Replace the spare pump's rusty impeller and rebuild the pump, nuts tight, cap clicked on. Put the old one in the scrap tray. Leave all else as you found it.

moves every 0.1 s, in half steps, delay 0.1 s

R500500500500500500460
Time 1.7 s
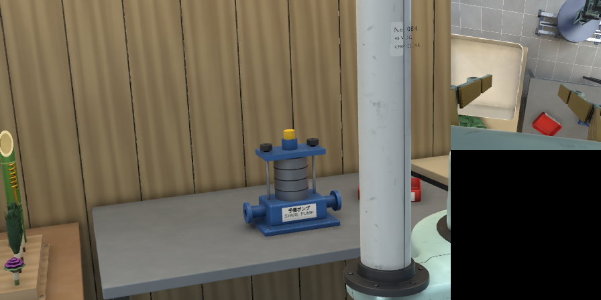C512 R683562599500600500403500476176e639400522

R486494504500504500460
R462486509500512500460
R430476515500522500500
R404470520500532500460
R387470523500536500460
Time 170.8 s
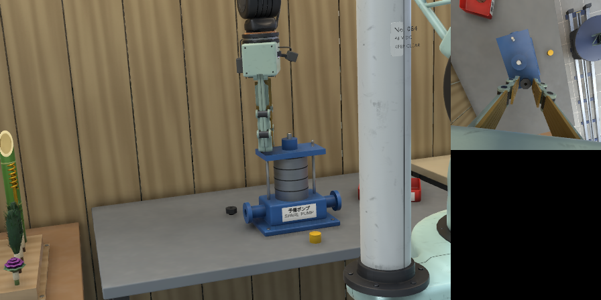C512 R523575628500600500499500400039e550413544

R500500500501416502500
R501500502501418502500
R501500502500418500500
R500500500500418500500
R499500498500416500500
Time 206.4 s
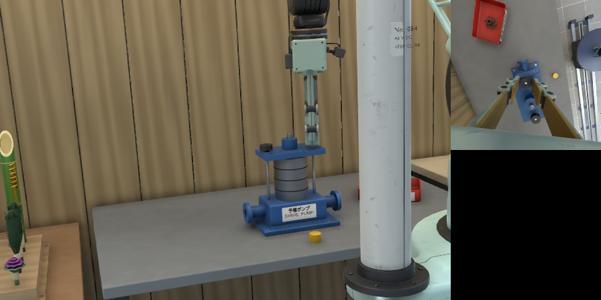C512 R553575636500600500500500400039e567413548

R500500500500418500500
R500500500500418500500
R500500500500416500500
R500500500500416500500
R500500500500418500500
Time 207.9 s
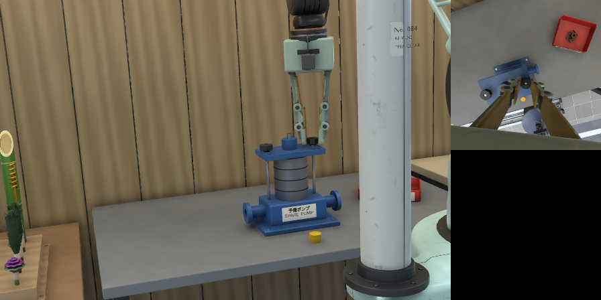C512 R553575636500600500598500479028e567413548

R500500500500578500500
R500500500500582500500
R500500500500582500500
R500500500500584500500
R500500500500584500500
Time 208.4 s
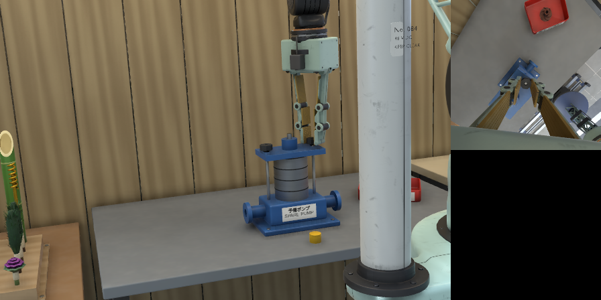C512 R553575636500600500566500425028e567413548

R500500500500584500500
R500500500500582500500
R500500500500582500500
R500500500500584500500
R500500500500584500500
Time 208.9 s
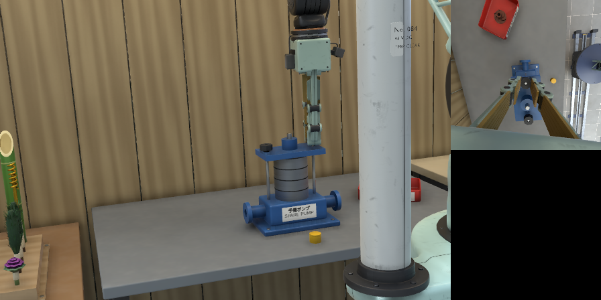C512 R553575636500600500495500400028e567413548

R500500500500584500500
R500500500500582500500
R500500500500584500500
R500500500500584500500
R500500500500584500500
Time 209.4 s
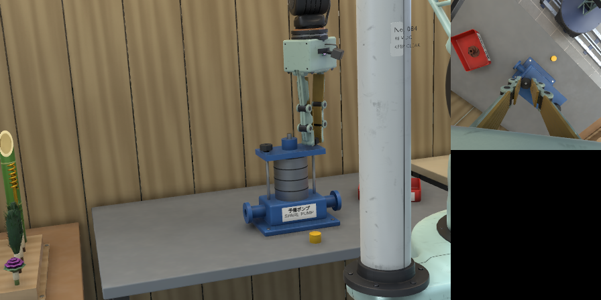C512 R553575636500600500422500438028e567413548

R500500500500582500500
R500500500500582500500
R500500500500584500500
R500500500500584500500
R500500500500584500500
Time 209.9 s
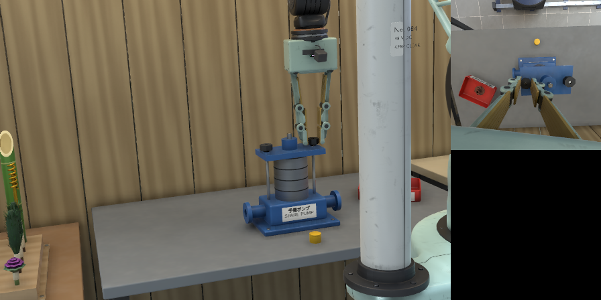C512 R553575636500600500400500509028e567413548

R500500500500582500500
R500500500500582500500
R500500500500584500500
R500500500500584500500
R500500500500584500500
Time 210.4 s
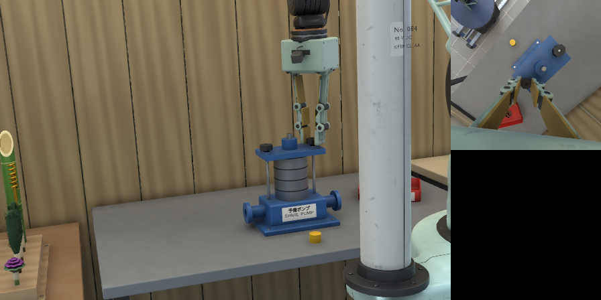C512 R553575636500600500429500570028e567413548

R500500500500584500500
R500500500500584500500
R500500500500584500500
R500500500500584500500
R500500500500580500500
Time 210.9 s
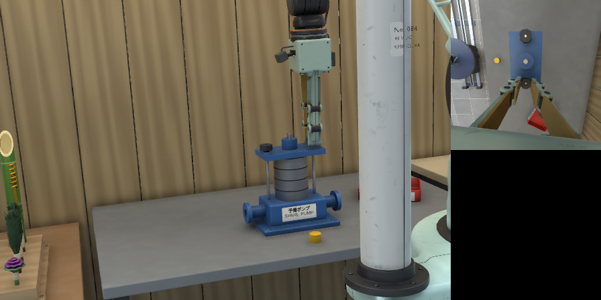C512 R553575636500600500506500600028e567413548

R500500500500554500500
hold
hold
hold
R500500500500500500510
hold
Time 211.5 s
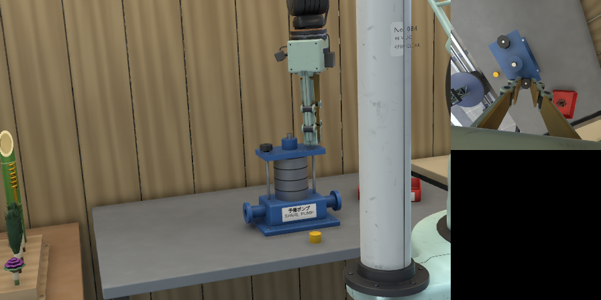C512 R553575636500600500537500593028e567413548

hold
hold
hold
hold
R500500500500484500500
R500500500500452500500
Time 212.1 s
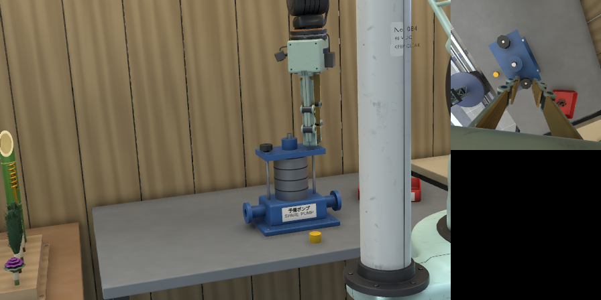C512 R553575636500600500536500593039e567413548

R500500500500426500500
R500500500500418500500
R500500500498416501500
R500500500498416501500
R500500500500416500500
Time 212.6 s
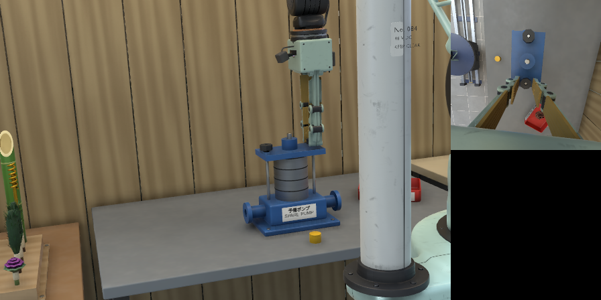C512 R553575636500600500477500597039e567413548

R500500500500418500500
R500500500500418500500
R501502502500416500500
R500500500500416500500
R500500500500418500500
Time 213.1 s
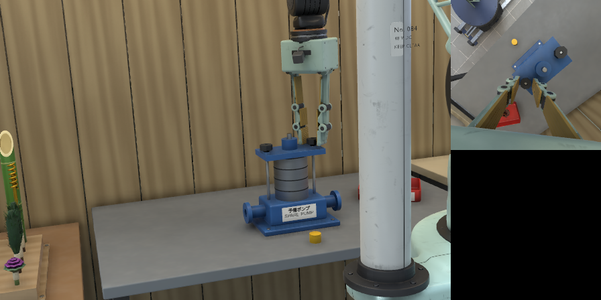C512 R553576636500600500416500554039e567413548

R500500500500418500500
R500500500500416500500
R500500500500416500500
R500500500500416500500
R500500500500418500500
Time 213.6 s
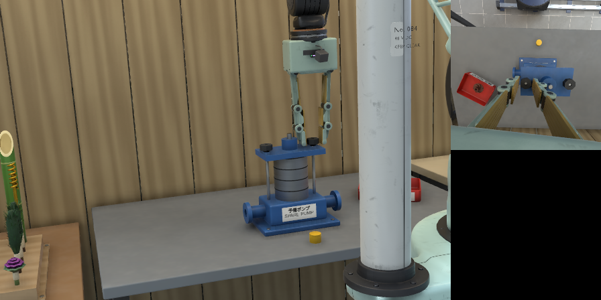C512 R553576636500600500402500480039e567413548

R500500500500418500500
R500500500500418500500
R500500500500416500500
R500500500500416500500
R500500500500416500500
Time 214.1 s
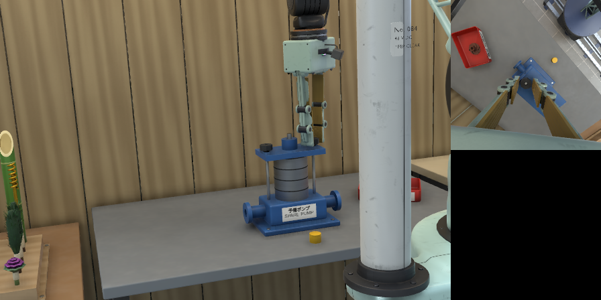C512 R553576636500600500443500418039e567413548

R500500500500416500500
R500500500500418500500
R500500500500418500500
R500500500500416500500
R500500500500416500500
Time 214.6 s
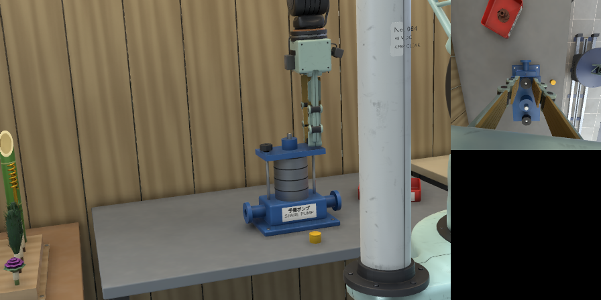C512 R553576636500600500524500403039e567413548

R500500500500418500500
R500500500500418500500
R500500500500418500500
R500500500500424500500
R500500500500442500480
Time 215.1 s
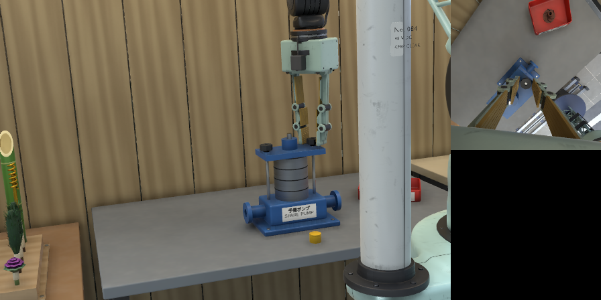C512 R553576636500600500584500446039e567413548

R500500500500470500500
hold
hold
hold
hold
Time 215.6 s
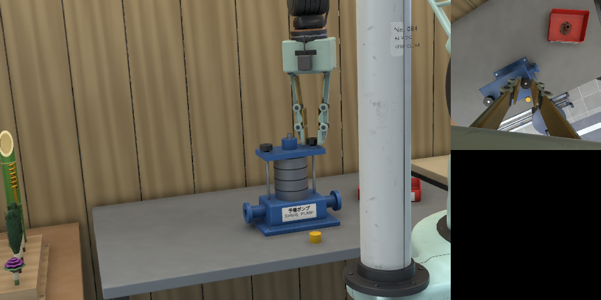C512 R553576636500600500593500464029e567413548

R500500500500516500500
R500500500500548500500
R500500500500572500500
R500500500500582500500
R500500500500584500500
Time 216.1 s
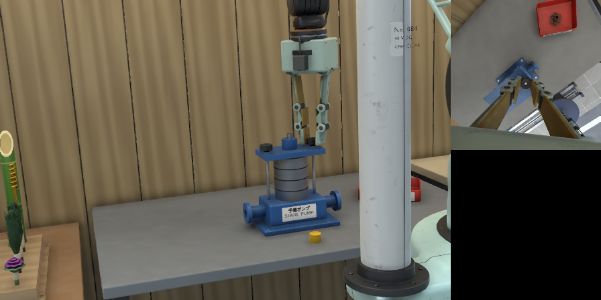C512 R553576636500600500578500438028e567413548

R500500500500584500500
R500500500500582500500
R500500500500582500500
R500500500500584500500
R500500500500584500500
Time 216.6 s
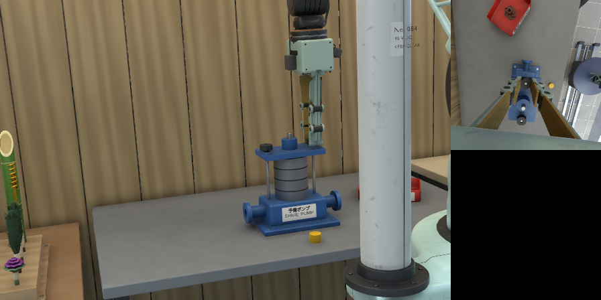C512 R553576636500600500513500401028e567413548

R500500500500584500500
R500500500500584500500
R500500500500584500500
R500500500500582500500
R500500500500582500500
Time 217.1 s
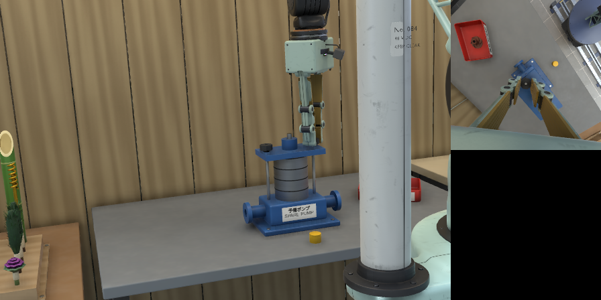C512 R553576636500600500434500425028e567413548

R500500500500584500500
R500500500500584500500
R500500500500584500500
R500500500500584500500
R500500500500584500500
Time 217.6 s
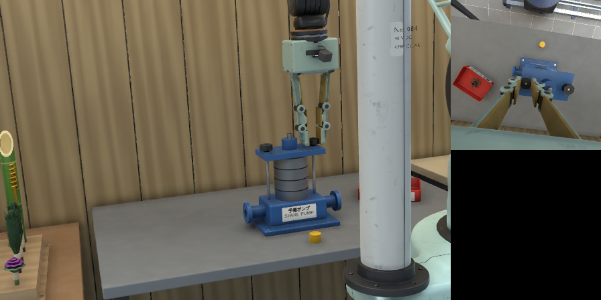C512 R553576636500600500401500484028e567413548

R500500500500582500500
R500500500500582500500
R500500500500584500500
R500500500500584500500
R500500500500582500500
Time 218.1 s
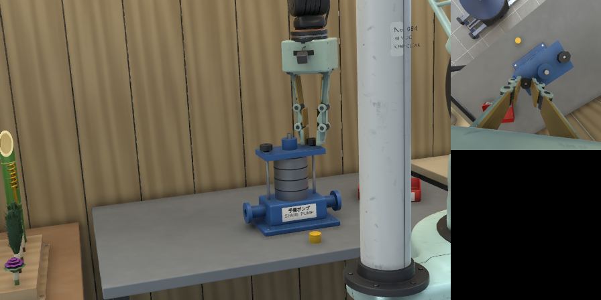C512 R553576636500600500422500563028e567413548

R500500500500584500500
R500500500500584500500
R500500500500584500500
R500500500500582500500
R500500500500584500500
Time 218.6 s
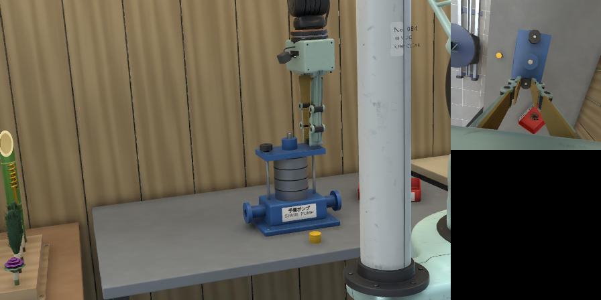C512 R553576636500600500488500599028e567413548

R500500500500584500500
R500500500500584500500
R500500500500564500500
R500500500500530500500
hold
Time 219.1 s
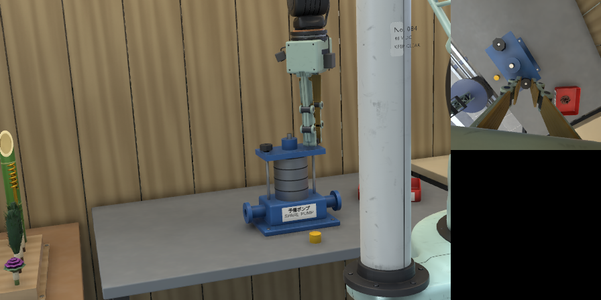C512 R553576636500600500552500586028e567413548

hold
R500500500500500500510
hold
hold
hold
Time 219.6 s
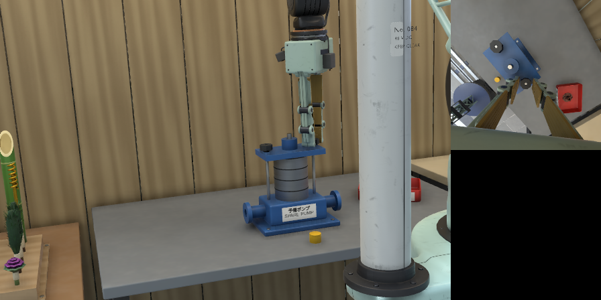C512 R553576636500600500552500585039e567413548

R500500500500492500500
R500500500500462500500
R500500500500432500500
R500500500500418500500
R500500500500416500500
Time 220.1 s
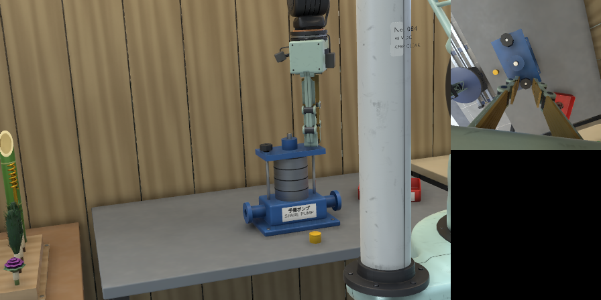C512 R553576636500600500514500599039e567413548

R500500500500416500500
R500500500500416500500
R500500500500418500500
R500500500500418500500
R500500500500418500500
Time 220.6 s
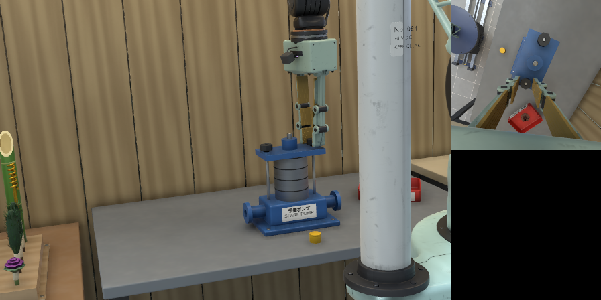C512 R553576636500600500441500581039e567413548

R500500500500416500500
R500500500499416498500
R500500500499416498500
R500500500500418500500
R500500500500418500500
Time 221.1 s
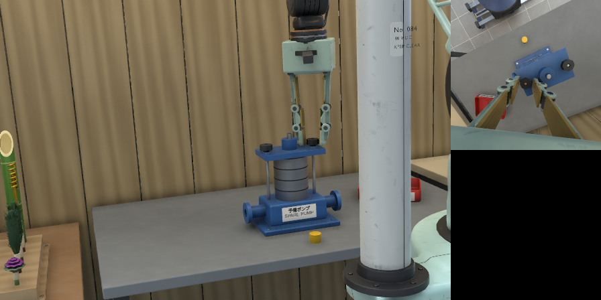C512 R553576636500600500402500517039e567413548

R500500500500416500500
R500500500500416500500
R500500500500418500500
R500498500500418500500
R500500500500416500500
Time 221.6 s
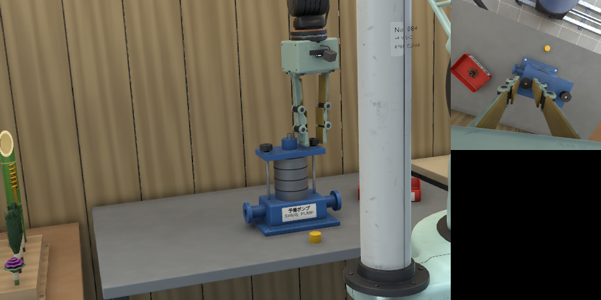C512 R553576636500600500413500451039e567413548

R500500500500416500500
R500500500500416500500
R500500500500418500500
R500500500500418500500
R500500500500416500500
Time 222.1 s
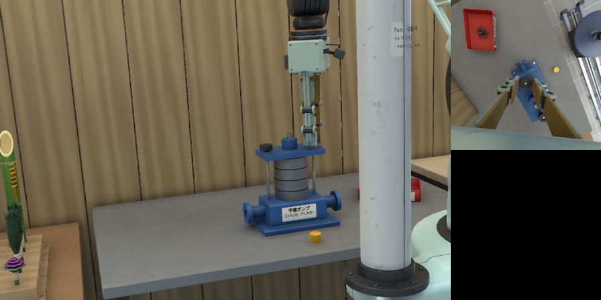C512 R553576636500600500472500404039e567413548

R500500500500416500500
R500500500500416500500
R500500500500418500500
R500500500500418500500
R500500500500418500500
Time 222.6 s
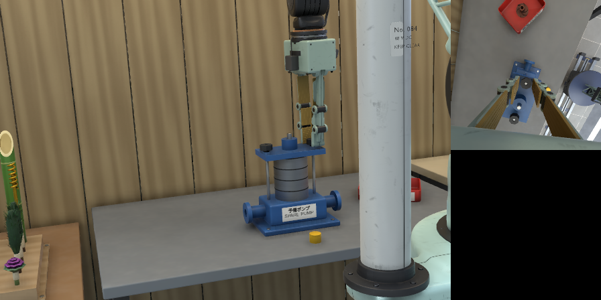C512 R553576636500600500546500411039e567413548

R500500500500422500500
R500500500500434500480
R500500500500460500500
hold
R500500500
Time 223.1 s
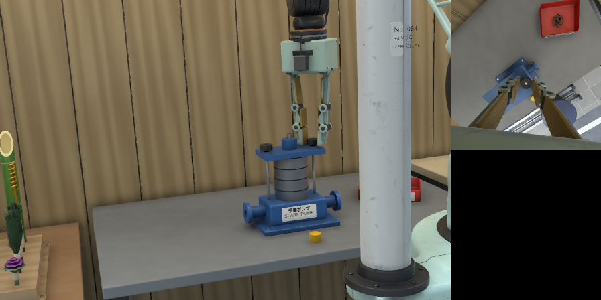C512 R553576636500600500586500449031e567413548

hold
hold
R500500500500508500500
R500500500500538500500
R500500500500568500500
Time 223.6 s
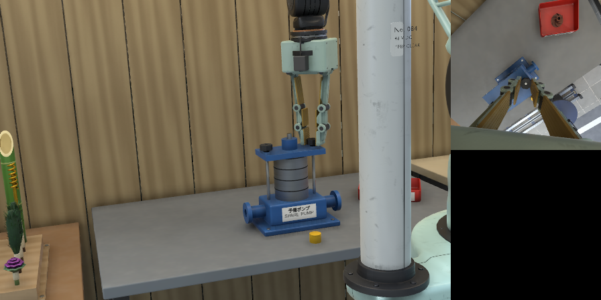C512 R553576636500600500583500444028e567413548

R500500500500582500500
R500500500500582500500
R500500500500584500500
R500500500500584500500
R500500500500584500500
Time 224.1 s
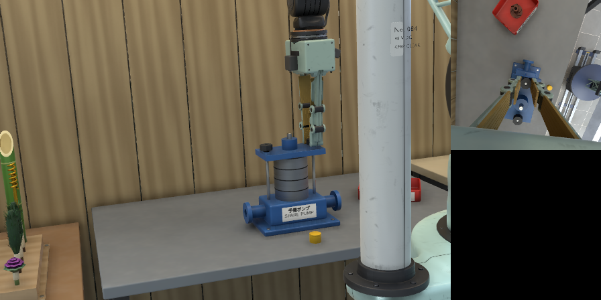C512 R553576636500600500523500403028e567413548

R500500500500582500500
R500500500500584500500
R500500500500584500500
R500500500500584500500
R500500500500584500500
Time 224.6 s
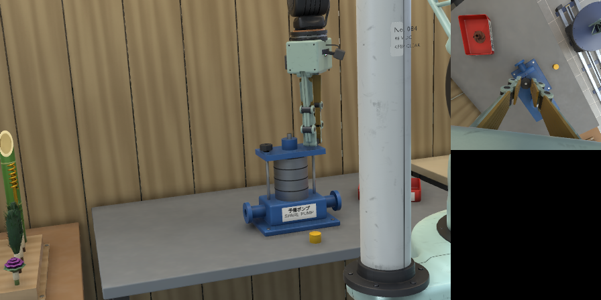C512 R553576636500600500442500418028e567413548

R500500500500582500500
R500500500500582500500
R500500500500584500500
R500500500500584500500
R500500500500582500500
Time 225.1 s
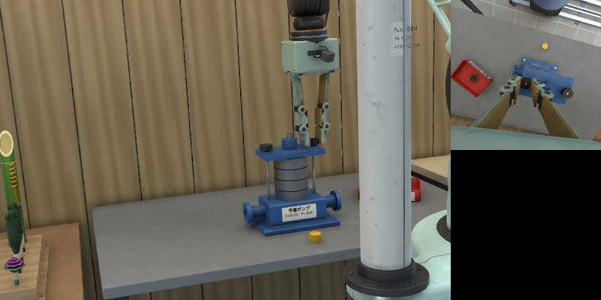C512 R553576636500600500402500481028e567413548

R500500500500584500500
R500500500500584500500
R500500500500584500500
R500500500500584500500
R500500500500584500500
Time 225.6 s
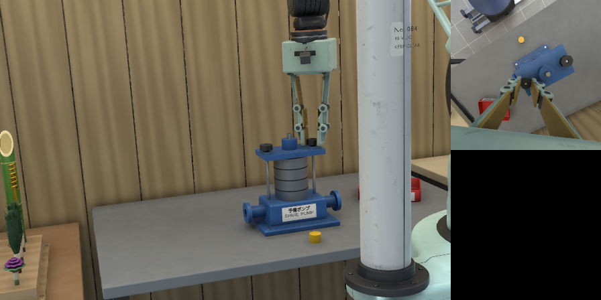C512 R553576636500600500412500548028e567413548

R500500500500582500500
R500500500500582500500
R500500500500584500500
R500500500500584500500
R500500500500584500500
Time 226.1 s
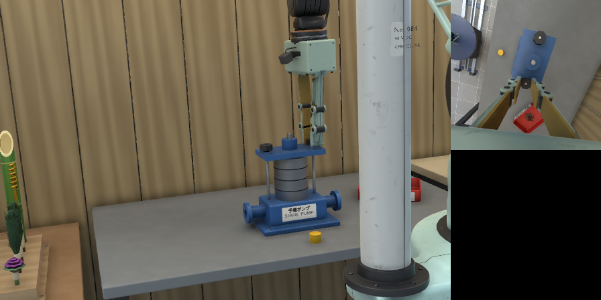C512 R553576636500600500470500595028e567413548

R500500500500584500500
R500500500500584500500
R500500500500586500500
R500500500500586500500
R500500500500574500500
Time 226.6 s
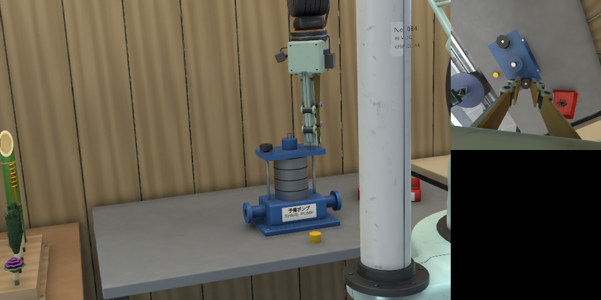C512 R553576636500600500551500586028e567413548

R500500500500542500500
hold
hold
R500500500500504500512
hold
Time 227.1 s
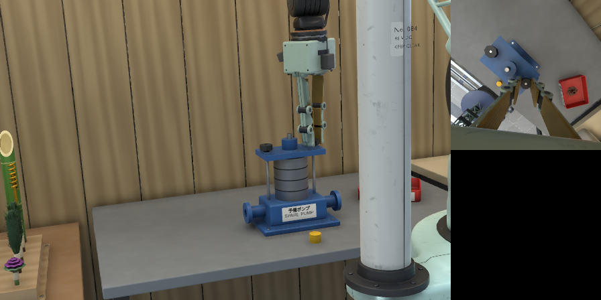C512 R553576636500600500565500576031e567413548

hold
hold
R500498500
R500480500
R500458500
R498446492
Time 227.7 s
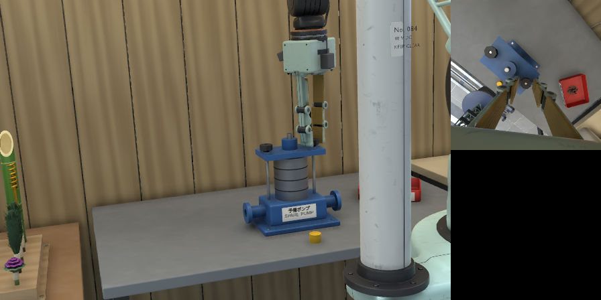C512 R553575636500600500566500575041e567413548

R496450478500500500507
R493464446
R488474413
R484496393498498501500
R483516387
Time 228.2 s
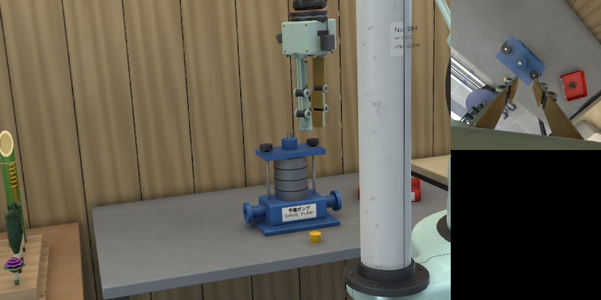C512 R551564625500600501566499575048e567402536

R486548398497498499500
R487576414
R490602436496498500500
R494614454
R497620469
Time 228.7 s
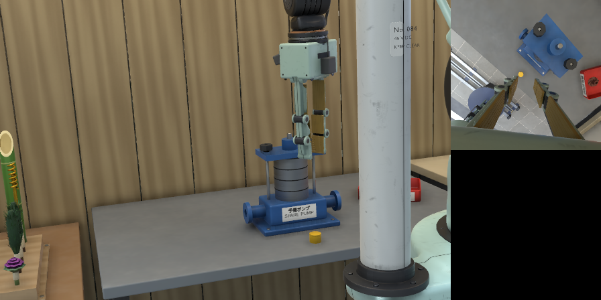C512 R547581600500600501565499576048e562401535

R497622479
R499612487498498501500
R499598494
R499568498
R500538500
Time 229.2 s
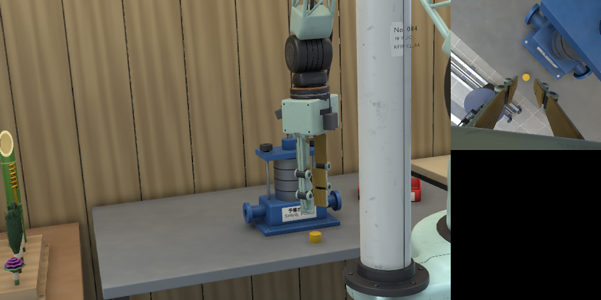C512 R547608596500600499564501577048e558416549

R500512500503500501500
R500504500
hold
hold
R500516500
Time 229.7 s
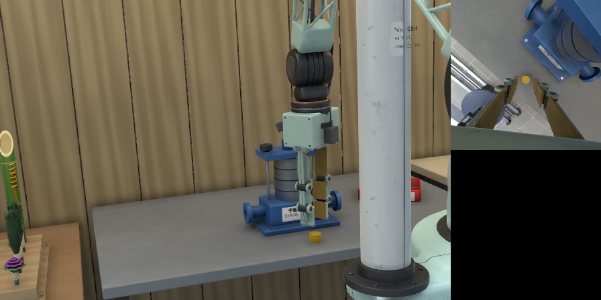C512 R547613596500600500564500577048e557420552

R501534502
R499548503
R500546500
R500534500
R500522500
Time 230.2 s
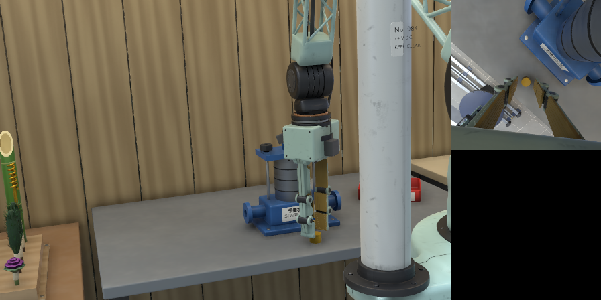C512 R547623596500600499564500577048e556428558

R500508500
hold
R500500500
R500500500500500500469
hold
